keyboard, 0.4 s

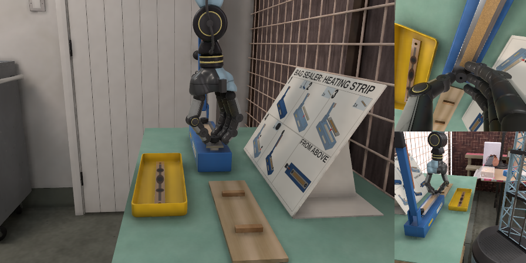R 47 235 825, 6 100 3, 91 -6 41, 23, tips 0 -22 175, 30 18 177, 0 24 178, -30 19 177. Camera 1094, 0 27 96, 100 -2 0

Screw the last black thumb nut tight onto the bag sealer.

> a1 r5 w1 e15 x15
